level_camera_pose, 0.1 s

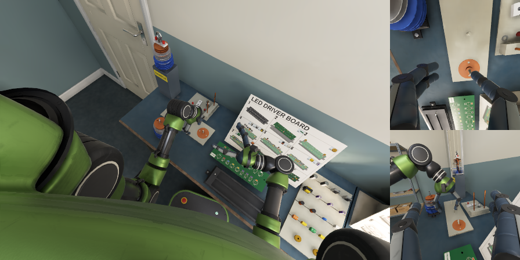R 140 627 296, -62 0 78, 78 0 62, 126, tips 0 -75 146, 12 74 147, -12 74 147. L -9 750 407, -1 100 -1, 77 1 63, 61, tips 0 39 145, 12 -38 147, -12 -38 147. Camera 848, 0 89 46, 100 0 0
R535657324438500578578500562126t500500500i500500500m500500500 L498687352499600499577501563061t500500500i500500500m500500500

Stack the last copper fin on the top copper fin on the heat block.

L510696353500600500577500563060m500499500
